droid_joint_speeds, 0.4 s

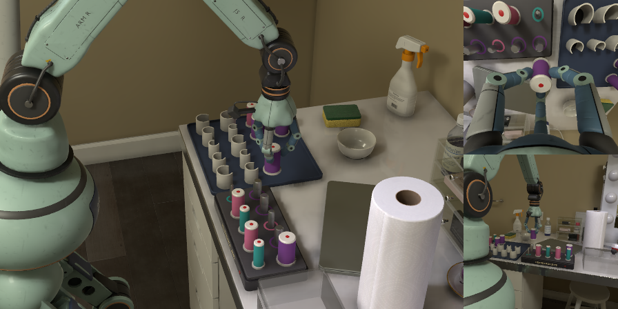R joints 5 26 106 1 40 -65, 462 -44 151, 0 0 -100, 51 86 0, 30, tips 0 -23 146, 20 12 146, -20 11 146. Torso joints 271. Base. Camera 88 -1325 1101, 17 79 -58, 98 -22 0

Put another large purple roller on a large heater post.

[0.58, 0.04, -0.05, 0.15, 0.03, -0.61, 0.89, 0.000, 0.000, 0.000, 0.000, 0.000, 0.000, 0.000, 0.000, 0.000, 0.000, 0.000, 0.000, 0.000]
